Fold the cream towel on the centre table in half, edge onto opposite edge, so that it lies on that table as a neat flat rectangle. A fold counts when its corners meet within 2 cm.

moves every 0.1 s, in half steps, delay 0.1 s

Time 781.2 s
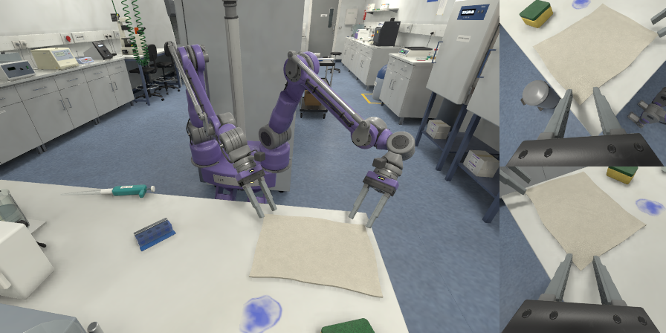C531 R511627392542574448422500437040e443532502 L575627380450574455433500574040e544538477

R500510500 L499508502
hold
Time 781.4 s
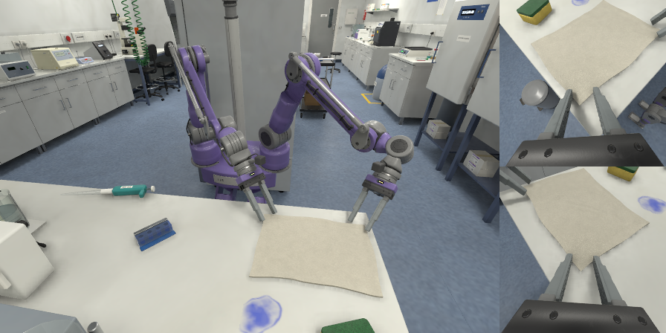C531 R511630391542574448422500437040e443532501 L575630380450574455433500574040e544538476

L500502500
hold
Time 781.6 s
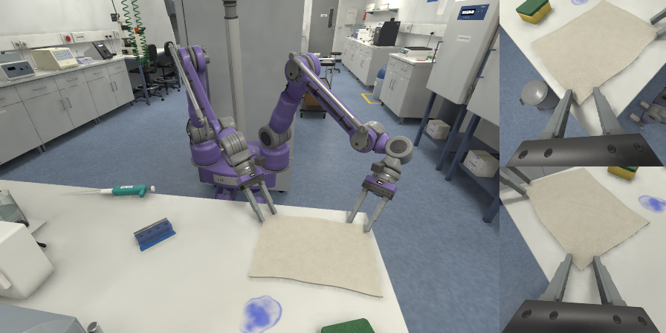C531 R511630391542574448422500437040e443532501 L575630380450574455433500574040e544538476

hold
hold
